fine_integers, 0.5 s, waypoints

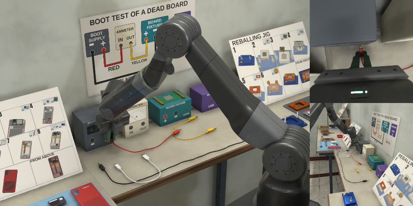R 686 180 51, 34 -4 -94, -12 -99 0, 11. Camera -571 928 968, 70 -53 -47, -61 -79 -3
68602,18024,5090,30676,-1815,5347,1068

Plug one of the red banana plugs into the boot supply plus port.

69880,17905,5178,30657,-1831,5494,0
